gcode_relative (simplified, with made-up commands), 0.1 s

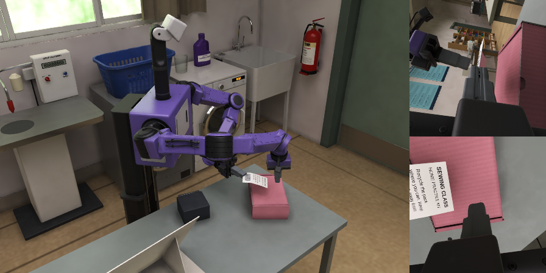R 550 -35 971, 2 15 -99, 98 18 4, 0. L 397 2 947, 82 -57 0, 0 -1 -100, 0. Base. Camera 533 -1328 1889, -20 85 -49, 98 21 -3

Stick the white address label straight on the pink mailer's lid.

T1 G91 G1 X-0.9 Y7.6 Z-4.0 A0.0 B0.0 C0.0 S0.3
T2 G91 G1 X9.3 Y1.4 Z-9.1 A0.0 B0.1 C0.4 S0.0
